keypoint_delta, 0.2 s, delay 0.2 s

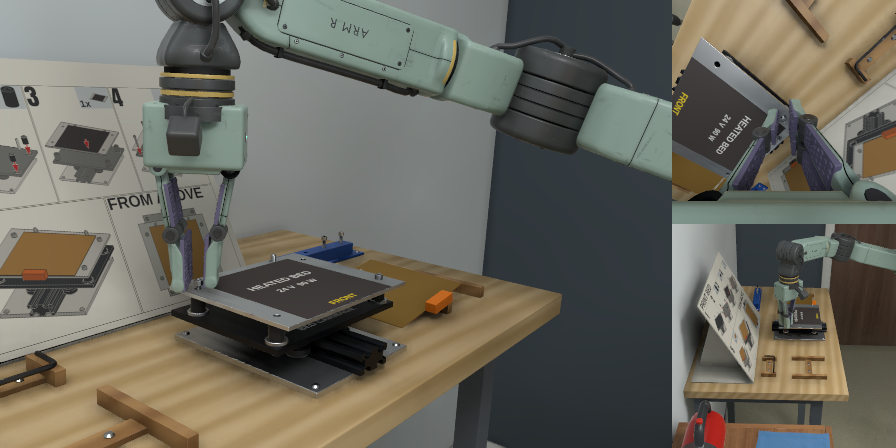R -119 172 580, 0 100 0, -100 0 -6, 13. Base. Camera 259, 1 21 98, 100 -5 0

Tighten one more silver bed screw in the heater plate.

R505500503485500526514500475
